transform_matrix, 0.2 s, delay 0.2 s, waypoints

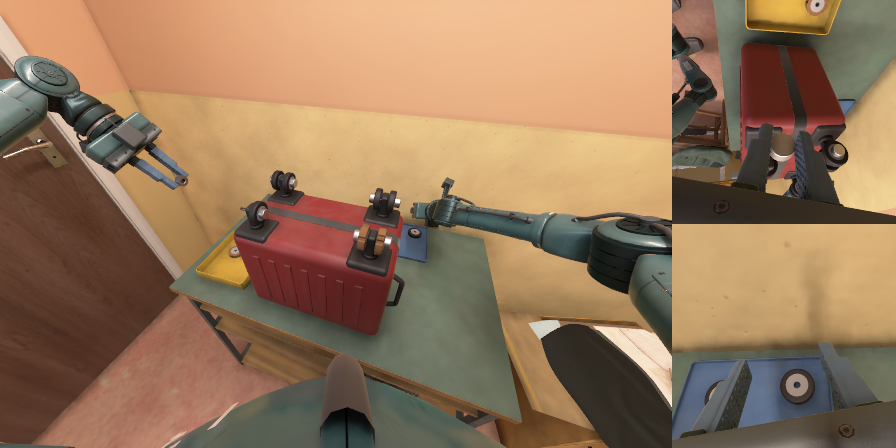R 731 -275 128, 80 -7 -59, -10 -100 -1, 62. L 528 357 355, 7 -56 -82, 92 -29 28, 21. Base. Head 2 41. Camera 114 3 592, 76 3 -65, 3 -100 0
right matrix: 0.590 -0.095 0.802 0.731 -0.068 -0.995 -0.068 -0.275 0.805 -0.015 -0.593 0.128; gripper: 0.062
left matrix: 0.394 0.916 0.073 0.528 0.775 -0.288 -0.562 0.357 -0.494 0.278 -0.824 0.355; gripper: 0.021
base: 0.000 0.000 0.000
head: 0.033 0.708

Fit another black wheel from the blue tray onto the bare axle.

right matrix: 0.588 -0.091 0.804 0.736 -0.055 -0.996 -0.073 -0.278 0.807 -0.001 -0.590 0.062
left matrix: 0.404 0.912 0.072 0.527 0.775 -0.300 -0.557 0.357 -0.486 0.281 -0.828 0.355; gripper: 0.000
head: 0.034 0.704
